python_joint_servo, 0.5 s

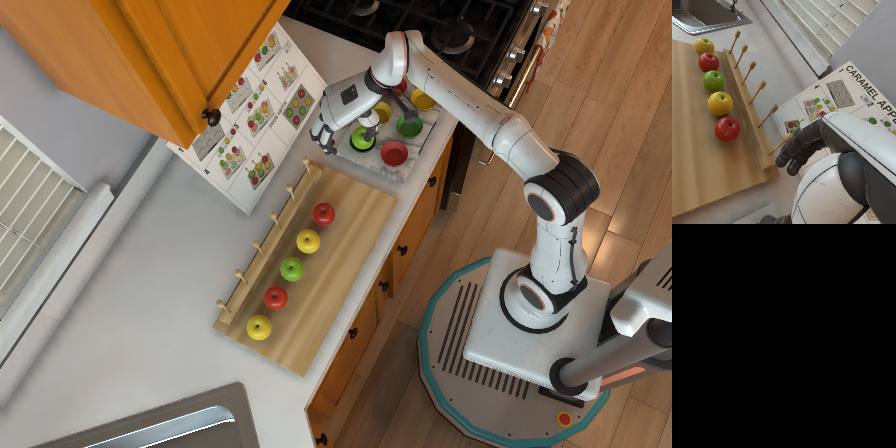R joints 30 8 91 14 80 -97, 590 -160 140, 0 1 -100, 83 55 0, 67, tips 21 22 176, 34 111 178, 9 111 178, -14 57 93, -30 55 84. Torso joints 408. Base. Camera 274 475 1460, 19 -30 -93, -93 -35 -8
arm.servo_j([0.532, 0.141, 1.594, 0.239, 1.389, -1.695])
arm.gripper.move(0.067)
arm.move_thumb(0.021, 0.022, 0.176)
arm.move_index(0.034, 0.111, 0.178)
arm.move_middle(0.009, 0.111, 0.178)
arm.move_ring(-0.014, 0.057, 0.093)
arm.move_little(-0.030, 0.055, 0.084)
torso.move(0.408)
base.move(0.000, 0.000, 0.000)

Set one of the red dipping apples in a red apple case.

arm.servo_j([0.297, 0.022, 1.733, 0.252, 1.171, -1.371])
arm.move_index(0.034, 0.110, 0.178)
arm.move_ring(-0.014, 0.057, 0.094)
arm.move_little(-0.030, 0.056, 0.084)
